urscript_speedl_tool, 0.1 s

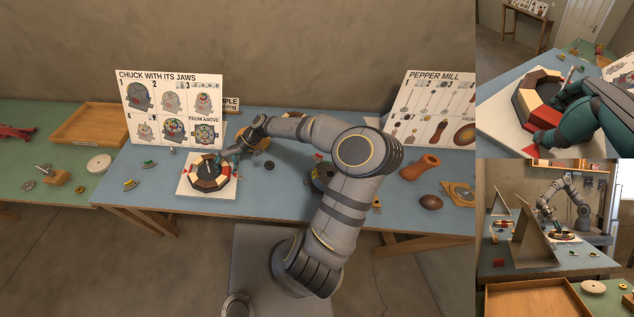R -46 537 336, -14 89 -44, -99 -11 9, 45, tips 13 11 105, 17 68 105, 3 68 105. Base. Camera 1430, 0 81 59, 100 0 0

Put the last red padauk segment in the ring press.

speedl(in_tool([0.054, 0.013, -0.106, 0.00, 0.00, 0.00]), a=5)
rq_move(112)
set_thumb([0.000, 0.000, 0.000])
set_index([0.000, 0.000, 0.000])
set_middle([0.000, 0.000, 0.000])
set_base([0.000, 0.000, 0.00])
